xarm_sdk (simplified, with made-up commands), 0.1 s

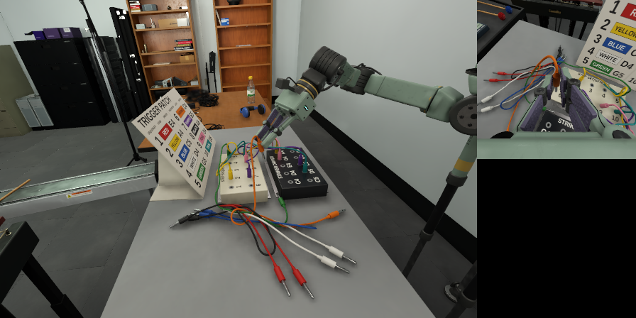R 802 198 200, 59 45 -67, 63 -77 4, 13. Base. Camera 736 733 447, 22 -84 -49, -97 -22 -6
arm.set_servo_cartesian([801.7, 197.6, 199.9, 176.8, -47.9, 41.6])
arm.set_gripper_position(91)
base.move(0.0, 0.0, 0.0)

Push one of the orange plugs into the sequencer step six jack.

arm.set_servo_cartesian([821.7, 189.1, 175.7, 179.3, -57.5, 39.8])
arm.set_gripper_position(0)
